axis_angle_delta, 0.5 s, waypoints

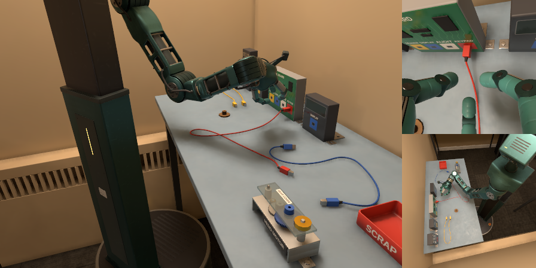R 288 -427 120, 65 -4 -75, -68 -46 -57, 32, tips 0 -24 152, 21 12 152, -21 12 153. Base. Camera -589 -867 461, 67 60 -44, 64 -77 -6

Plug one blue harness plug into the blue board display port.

position: -11.3 -8.1 -5.1; rotation: 0.45 0.00 -0.89 34.7; gripper: 3.3; thumb: 0.0 0.0 0.0; index: 0.0 0.1 0.0; middle: -0.1 0.0 -0.1
